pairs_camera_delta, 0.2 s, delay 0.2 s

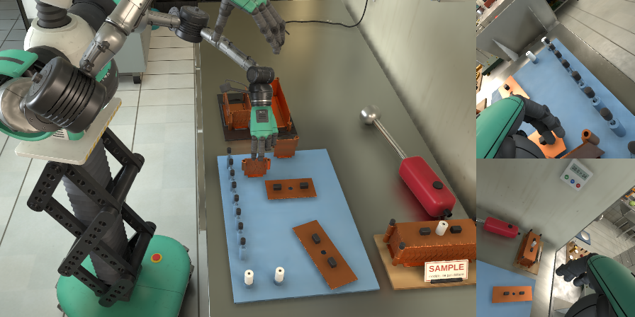R 16 -226 851, -1 73 68, 98 13 -12, 96, tips 15 -12 123, 21 106 124, 4 106 125, -13 107 122, -28 104 102. L 52 -21 1326, -2 73 68, -8 -68 73, 30, tips 15 -24 124, 24 -69 126, 6 -69 125, -10 -41 66, -21 -40 59. Base. Camera 990, 1 -73 -68

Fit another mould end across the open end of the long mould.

R: position x=+0 y=+0 z=+0 | L: position x=+0 y=+19 z=+17 rotation rx=+0.5 ry=+0.3 rz=-0.3 grip=-17 thumb thumb_x=+0 thumb_y=-9 thumb_z=+1 index index_x=+0 index_y=+11 index_z=+0 middle middle_x=+0 middle_y=+9 middle_z=+0 little little_x=+0 little_y=+0 little_z=+0 | base forward=+0 left=+0 turn_left=+0.0
